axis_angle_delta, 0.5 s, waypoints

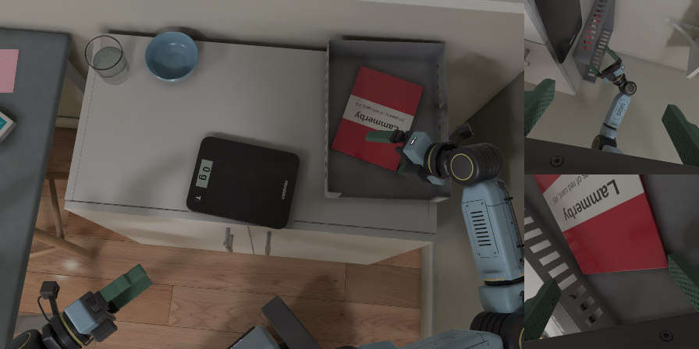R 257 -612 59, 57 20 -80, -76 -24 -60, 110. L 353 -83 186, -1 -99 -16, 0 -16 99, 110. Camera 193 -225 1084, 19 -15 -97, -63 -78 0

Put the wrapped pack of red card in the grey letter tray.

right position: -0.9 -0.3 0.2; rotation: -0.35 0.94 -0.01 3.1
left position: 0.0 0.0 0.0; rotation: 0.96 0.23 0.18 0.1; gripper: 11.0
